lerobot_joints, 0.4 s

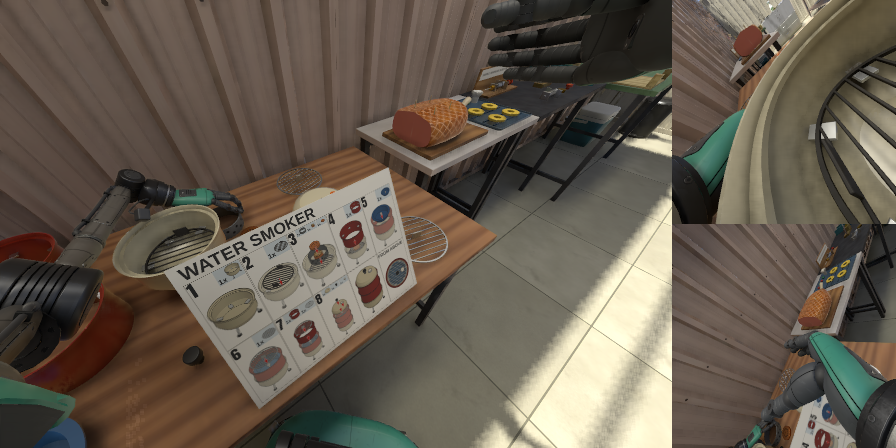R joints 67 60 -23 135 -120 64 -51, 489 -100 481, 39 91 -16, 89 -41 -18, 96, tips 15 -12 123, 21 106 124, 4 106 125, -13 107 122, -28 104 102. L joints 55 45 -14 38 89 -81 -86, 584 465 30, 12 -15 -98, -58 79 -19, 96, tips 15 26 115, 21 -119 118, 4 -119 117, -13 -120 114, -28 -116 93. Torso joints 200. Base. Head 10 36. Camera 164 15 508, 68 14 -72, 16 -99 -3
{"right_j1.pos": 67.4, "right_j2.pos": 60.1, "right_j3.pos": -23.4, "right_j4.pos": 135.1, "right_j5.pos": -119.6, "right_j6.pos": 64.0, "right_j7.pos": -51.3, "right_grip.pos": 100, "right_thumb_x.pos": 15.0, "right_thumb_y.pos": -12.0, "right_thumb_z.pos": 123.1, "right_index_x.pos": 21.1, "right_index_y.pos": 105.6, "right_index_z.pos": 124.2, "right_middle_x.pos": 4.0, "right_middle_y.pos": 106.3, "right_middle_z.pos": 125.3, "right_ring_x.pos": -12.5, "right_ring_y.pos": 106.7, "right_ring_z.pos": 121.6, "right_little_x.pos": -28.1, "right_little_y.pos": 104.4, "right_little_z.pos": 102.2, "left_j1.pos": 54.6, "left_j2.pos": 44.8, "left_j3.pos": -14.0, "left_j4.pos": 38.3, "left_j5.pos": 89.0, "left_j6.pos": -80.5, "left_j7.pos": -85.9, "left_grip.pos": 100, "left_thumb_x.pos": 14.9, "left_thumb_y.pos": 25.9, "left_thumb_z.pos": 115.5, "left_index_x.pos": 21.0, "left_index_y.pos": -118.8, "left_index_z.pos": 118.1, "left_middle_x.pos": 3.6, "left_middle_y.pos": -119.4, "left_middle_z.pos": 117.2, "left_ring_x.pos": -12.7, "left_ring_y.pos": -120.0, "left_ring_z.pos": 113.6, "left_little_x.pos": -28.2, "left_little_y.pos": -116.3, "left_little_z.pos": 93.1, "t1.pos": 200.0, "forward.pos": 0.0, "left.pos": 0.0, "turn_left.pos": 0.0, "pan.pos": 9.6, "tilt.pos": 35.6}

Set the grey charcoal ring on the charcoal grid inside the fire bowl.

{"right_j1.pos": 67.5, "right_j2.pos": 60.1, "right_j3.pos": -23.4, "right_j4.pos": 135.1, "right_j5.pos": -119.6, "right_j6.pos": 64.0, "right_j7.pos": -51.3, "right_grip.pos": 100, "right_thumb_x.pos": 14.9, "right_thumb_y.pos": -12.0, "right_thumb_z.pos": 123.1, "right_index_x.pos": 21.1, "right_index_y.pos": 105.6, "right_index_z.pos": 124.3, "right_middle_x.pos": 3.9, "right_middle_y.pos": 106.3, "right_middle_z.pos": 125.3, "right_ring_x.pos": -12.6, "right_ring_y.pos": 106.7, "right_ring_z.pos": 121.6, "right_little_x.pos": -28.1, "right_little_y.pos": 104.3, "right_little_z.pos": 102.2, "left_j1.pos": 55.0, "left_j2.pos": 44.4, "left_j3.pos": -14.1, "left_j4.pos": 37.1, "left_j5.pos": 88.8, "left_j6.pos": -80.3, "left_j7.pos": -86.8, "left_grip.pos": 100, "left_thumb_x.pos": 15.4, "left_thumb_y.pos": 25.5, "left_thumb_z.pos": 115.1, "left_index_x.pos": 21.1, "left_index_y.pos": -123.3, "left_index_z.pos": 113.8, "left_middle_x.pos": 3.6, "left_middle_y.pos": -119.4, "left_middle_z.pos": 117.2, "left_ring_x.pos": -12.7, "left_ring_y.pos": -119.9, "left_ring_z.pos": 113.6, "left_little_x.pos": -28.3, "left_little_y.pos": -116.4, "left_little_z.pos": 93.2, "t1.pos": 200.0, "forward.pos": 0.0, "left.pos": 0.0, "turn_left.pos": 0.0, "pan.pos": 9.6, "tilt.pos": 35.6}
